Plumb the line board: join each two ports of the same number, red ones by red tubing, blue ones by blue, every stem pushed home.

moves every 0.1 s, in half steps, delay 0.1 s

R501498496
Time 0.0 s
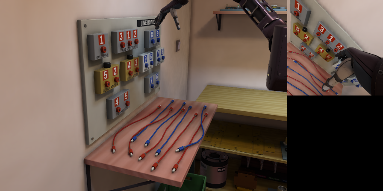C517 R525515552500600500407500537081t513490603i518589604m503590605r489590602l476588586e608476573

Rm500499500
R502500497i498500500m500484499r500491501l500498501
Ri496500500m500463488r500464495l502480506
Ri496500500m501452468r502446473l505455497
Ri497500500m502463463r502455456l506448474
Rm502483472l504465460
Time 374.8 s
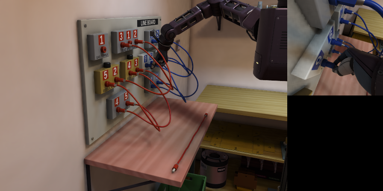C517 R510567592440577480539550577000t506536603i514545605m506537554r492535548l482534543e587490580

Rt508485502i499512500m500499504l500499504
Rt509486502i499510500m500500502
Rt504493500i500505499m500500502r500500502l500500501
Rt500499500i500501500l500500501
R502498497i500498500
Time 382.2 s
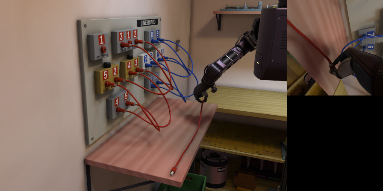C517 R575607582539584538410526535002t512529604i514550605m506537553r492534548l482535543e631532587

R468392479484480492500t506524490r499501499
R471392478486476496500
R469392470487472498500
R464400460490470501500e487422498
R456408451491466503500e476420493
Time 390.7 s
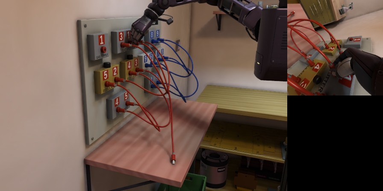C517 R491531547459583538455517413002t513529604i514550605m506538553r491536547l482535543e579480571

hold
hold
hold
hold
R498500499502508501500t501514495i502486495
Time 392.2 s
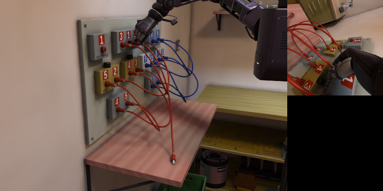C517 R495531545460582540450517415008t513525604i514553605m506537555r491535548l482535543e583476571

Rt499500500m500500502r500500504l500499504
Rt499505500i500495500m499499505r500499506l500499505
hold
R501498496t500505500i501494500
R499498497t500505500i500494500
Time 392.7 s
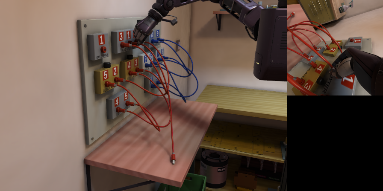C517 R495531545460582540451518415002t512528604i513550606m505536562r492534555l482533550e583476571

Rt500504500i500495500
Rt500505500i501494499
Rt500506500i501493499
Rt500507499
Rt500505499i501495498
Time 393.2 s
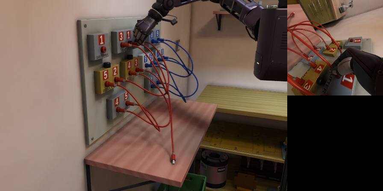C517 R495531545460582540451518415000t513531606i514546606m505536562r492533556l482533550e583476571

Rt500515495i502486495m500500499r500500499l501500499
Rt502525490i504477490m500500498r500500497l501500498
Rt503532485i506471484m501500497
Rl501500498
Rm500500497r500500498l501500498
Rr500500498
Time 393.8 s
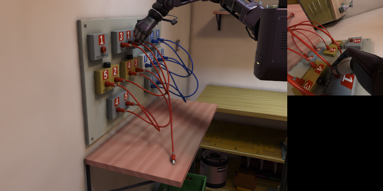C517 R495531545460582540451518415000t513532606i514545606m506536559r492533553l482533548e583476571

Rt503531485m500500497r500500498l500500498
R496502499r500500498l500500498
R485502504m500500497r500500498
R476504511r500500498l500500498
R468506515m500500498r500501498l500501498
R463508516m500501498
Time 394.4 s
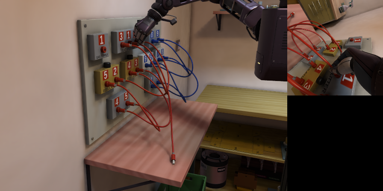C517 R495531546460583540451518415000t514532606i514545606m505536555r492533550l482533545e581477571

R463510516
Rr500501499l500501499
Rm500501499
hold
R465508517r500501499l500501500
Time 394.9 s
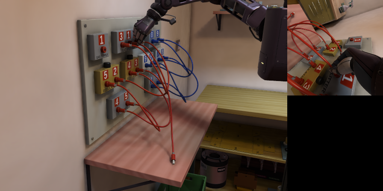C517 R494531546461583540451518415000t514532606i515545606m505538553r492535548l482534543e579479570

R462508518
R459506518
Rr499501500
hold
hold
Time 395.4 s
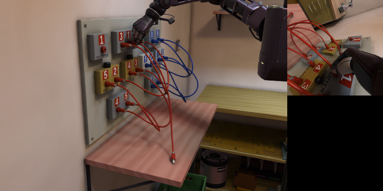C517 R493531546461583540451518415000t514532606i515545606m505538552r492536547l482535543e578479570

hold
hold
R468510515
R479508510
R489508505
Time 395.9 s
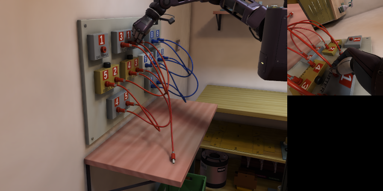C517 R493531546461583540451518415000t514532606i515545606m505538552r491536547l482535543e578479570

R500506500
R509502494
R508502496
R505502496
hold
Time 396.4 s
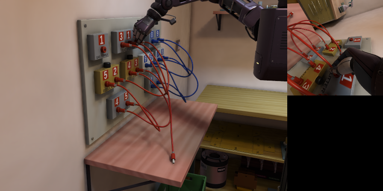C517 R494531546460582540451517415000t513532606i514546606m505538552r491536547l482535543e582477571

hold
Rt503530485i506470484
Rt502521490i504479490m500499502r500500501l500500501
R502500497t500504497i501496497m500499505r500498505l500499502
Rt499492499i499509499m500499509r500499505l501498506
Rt499490499i499511499r500499503l501498504
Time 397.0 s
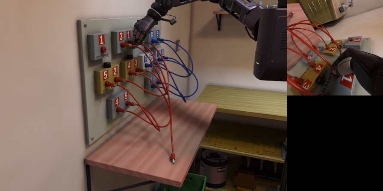C517 R494531546460582540451518415000t513531605i513547606m505537555r491535550l481535544e582477571

Rt500489500i499512499r500500502l500499502
Rt500494500i499506500m500500502r500500502l500500501
Rt500498500l500500501
R501496496i500499500r500500502
R506484492t500501500i500499500l500500501
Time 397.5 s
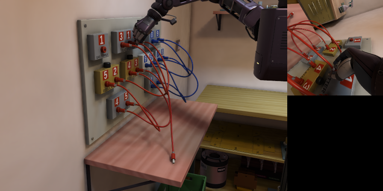C517 R494531545460582540451518415013t512521604i512558605m505537562r491535554l482533548e582477571

R515472488496498502500
R541478482484490506500l501500501
R565498481473484508500r500499501
R585528484465482506500
R593552487465484503500
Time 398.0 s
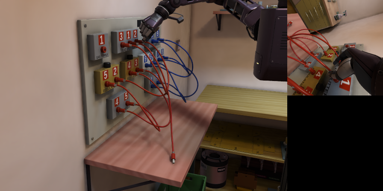C517 R503528542454585526457504410012t512522604i512557605m505537562r491534555l482533550e590479577

R594570485465488498500
R592574484467492495500
R590578483471498490500
R588578484474504488500
R585580484478510486500
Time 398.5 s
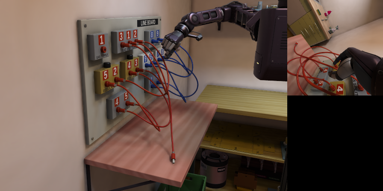C517 R527546538456590498462479410012t512522604i512557605m505537562r491534556l482533550e610500589

R581580482481512482500
R580584481483516482500
R574586482486520481500
R570590482486524481500e561558488
R563592477489526481500e549552487
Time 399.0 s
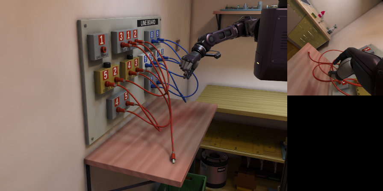C517 R548568534468594489446472420012t512522604i512557605m505537562r491534556l482533550e627516589

R548582472492524483500e524542489
R531572468494522484500e511548491
R520568466496522485500e523586477
R508576448494526484500e532650444
R495580427493532481500e523688407
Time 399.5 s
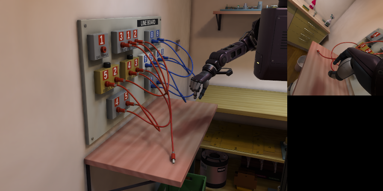C517 R558589527479597487427476436012t512522604i512557605m505537562r491534556l482533550e636532586

R475574411496534481500
R459564406498536482500
R448556405497538483500
R442550406497538483500
R438548409498538484500
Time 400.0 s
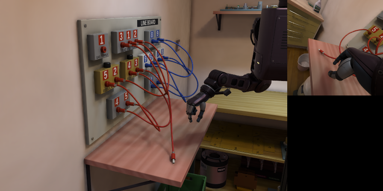C517 R550606504491599487408487464012t512522604i512557605m505537562r491534556l482533550e633576555

R436548412499538487500
R436550419499536487500e440536384
R437550429501532488500e432518426
R443544448501526491500e434508459
R454536465499520494500e453504466
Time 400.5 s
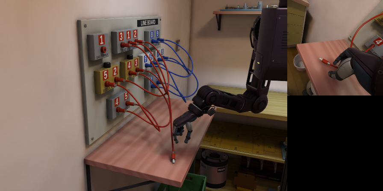C517 R534619484499599488400499494012t512522604i512557605m505537562r491534556l482533550e617590524

R473520482499512497500
hold
R501500498
hold
hold
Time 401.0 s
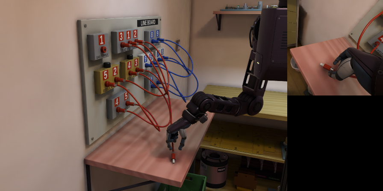C517 R530623481500599488400500502012t512522604i512557605m505537562r491534556l482533550e611591519

hold
R498500499
R497502501
hold
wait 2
R495514489500502500500
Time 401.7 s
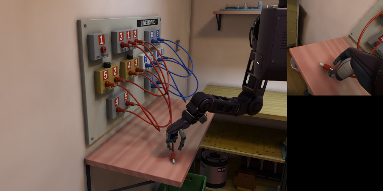C517 R529623481500599488400500501012t512522604i512557605m505537562r491534556l482533550e611591519

R489528483497504501500
R490532486497504501500
R493528496e494498506
R498518499e493498510
R500508500e496500507
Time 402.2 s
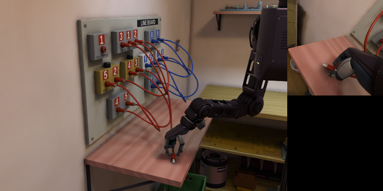C517 R528629479500599487400500504012t512522604i512557605m505537562r491534556l482533550e610591517

R500502500e499500502
Re499500502
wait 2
Rt500504500i500496500
hold
Rt500504500i500496500
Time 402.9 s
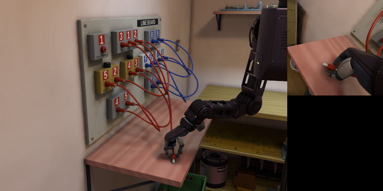C517 R528630479500599487400500504011t512523604i512557605m505537562r491534556l482533550e609591518

Rt500504500i500496500
Rt500504500i500496500
Rt500504500i501496500
Rt501504499i501496499
Rt501513495i502487495m500500498r500500498l500500499
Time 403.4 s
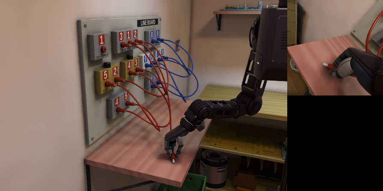C517 R528630479500599487400500504005t513527605i513552606m505537562r491534556l482533550e610591518

Rt503522490i504479490m500500497l500500498
Rt503524489i504477489r500500497
Rm500500497l501500498
Rr500500498l501500498
Rm500500497r500500498
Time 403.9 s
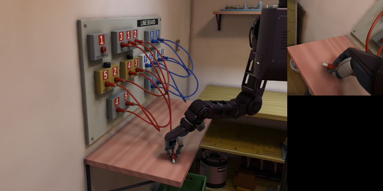C517 R528630479500599487400500504002t513529604i514550605m505537559r491534553l482533548e610591518

Rr500500498l500500498
hold
R499496497m500500498r500500498l500500498
R502482497496502502500e499498516
R504464498487502506500e499496538
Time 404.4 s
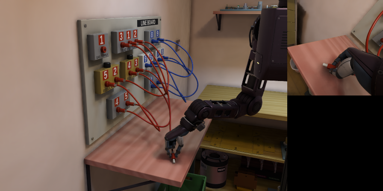C517 R528629479500599486400500504002t513529604i514550605m506537556r492533550l482533545e609591518

R506446499469502511500m500500498r500501498l500501499e507494555
R506432499453502512500e518492555
R503420499442502507500
R498412499438500502500
R494410498437500497500e491484554
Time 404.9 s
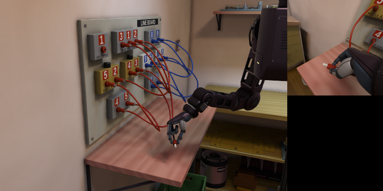C517 R529612478492588453400495507002t513529604i514550605m506537553r492534548l482534544e612589530

R488408499437500490500
R483408501439502479500
R478406500441502473500
R477406499444504468500
R474408502447506465500
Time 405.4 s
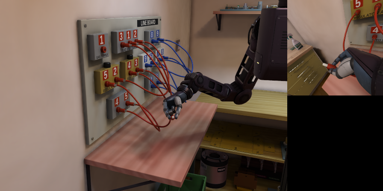C517 R525587477501551414401514508002t513529604i514550605m506537553r492534548l482534544e606586540

R473412504452508461500
R471414505454508457500
R469416503455512456500e446480510
R468418505458514455500e446470527
R466424508462518453500t504523490m500501499r500501499l500501499e449468526
